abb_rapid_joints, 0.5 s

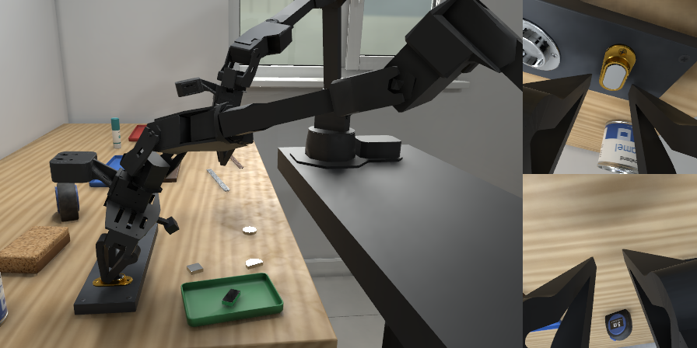R joints 45 9 106 -9 54 46, 375 -197 118, 23 4 -97, -6 100 3, 24. L joints 44 50 57 -17 52 48, 549 69 39, 43 -9 -90, 8 99 -7, 33. Camera 435 616 338, -16 -94 -30, -99 16 2
T_ROB_R: MoveAbsJ [44.5,9.4,106.4,-9.4,53.7,46.3], vmax, fine, tool0;
T_ROB_R: g_MoveTo 24.0;
T_ROB_L: MoveAbsJ [43.6,49.6,57.3,-17.0,51.6,48.1], vmax, fine, tool0;
T_ROB_L: g_MoveTo 32.9;

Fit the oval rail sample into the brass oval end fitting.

T_ROB_L: MoveAbsJ [43.9,37.2,67.4,-16.5,53.5,47.7], vmax, fine, tool0;
